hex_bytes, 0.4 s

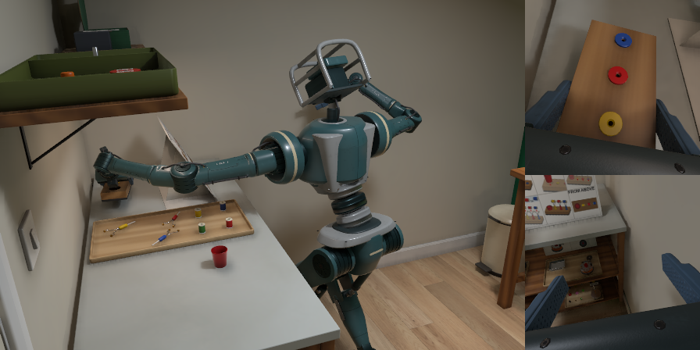R 223 427 2022, -90 42 -8, -16 -16 97, 110. L -580 618 1582, -12 65 75, 99 -1 16, 90. Base. Camera 1536, -1 36 93, 100 4 0

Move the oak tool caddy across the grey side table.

800800800800800800000883892753800800800445800800800
